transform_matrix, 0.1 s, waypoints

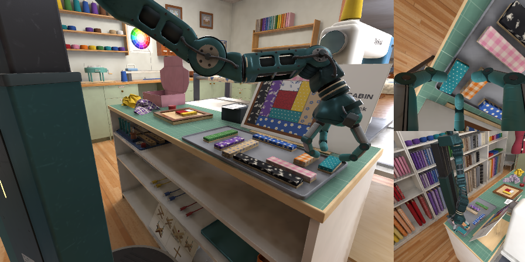R 250 -569 38, 0 0 -100, 42 91 0, 50, tips 0 -33 138, 29 17 138, -29 17 138. Base. Camera -315 -451 261, 87 39 -31, 41 -91 -1
matrix: -0.906 0.424 0.003 0.250 0.424 0.906 0.002 -0.569 -0.002 0.003 -1.000 0.038; gripper: 0.050; thumb: 0.000 -0.033 0.138; index: 0.029 0.017 0.138; middle: -0.029 0.017 0.138
base: 0.000 0.000 0.000

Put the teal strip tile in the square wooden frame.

matrix: -0.902 0.432 0.003 0.251 0.432 0.902 0.002 -0.569 -0.001 0.003 -1.000 0.016; gripper: 0.051; thumb: 0.000 -0.034 0.138; middle: -0.029 0.017 0.139
